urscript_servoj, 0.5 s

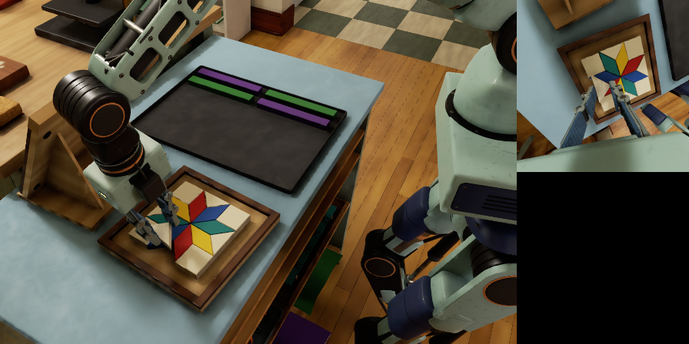R joints -5 60 41 79 -46 68 -97, 525 232 86, -7 -20 -98, -44 -87 21, 31. Torso joints 405. Base. Camera 253 678 689, 17 -70 -70, -97 -23 0
servoj([-0.0835, 1.0551, 0.7109, 1.3874, -0.8102, 1.1845, -1.6869])
rq_move(198)
set_torso([0.405])
set_base([0.000, 0.000, 0.0000])

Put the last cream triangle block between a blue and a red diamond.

servoj([-0.1092, 1.0949, 0.7143, 1.3573, -0.8363, 1.1863, -1.7654])
rq_move(205)
